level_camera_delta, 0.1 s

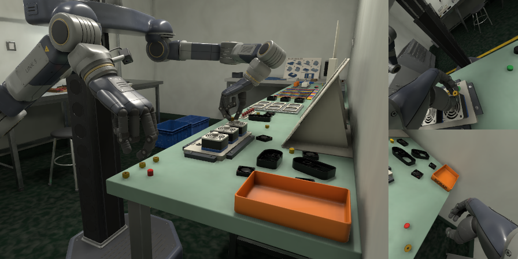R -111 168 484, 0 100 0, 88 0 -47, 23, tips 15 28 124, 24 66 126, 6 66 125, -10 40 66, -22 39 59. L 134 198 918, 0 100 0, 96 1 -28, 8, tips 15 -35 124, 24 -58 125, 7 -57 125, -10 -43 56, -22 -42 51. Base. Camera 267, 0 26 97, 100 0 0

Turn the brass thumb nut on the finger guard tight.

R500500500500500500501t500500500i500500500m500500500r500500500l500500501 L500499500500500500503t500502500i500498500m499498500r500500500l500500500 B500500500
